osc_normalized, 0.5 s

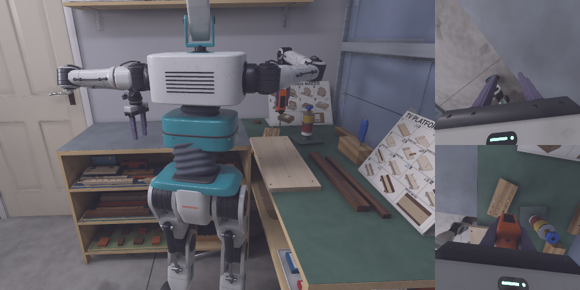R 576 -294 211, -1 1 -100, 26 -97 -1, 42. L 296 419 81, 0 0 -100, 97 -23 0, 60. Base. Camera -917 -302 542, 90 22 -36, 23 -97 -2

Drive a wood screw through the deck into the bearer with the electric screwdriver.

[0.057, 0.055, -0.030, 0.000, 0.000, 0.000, 0.50, 0.000, 0.000, 0.000, 0.000, 0.000, 0.000, 0.06, 0.000, 0.000, 0.000]
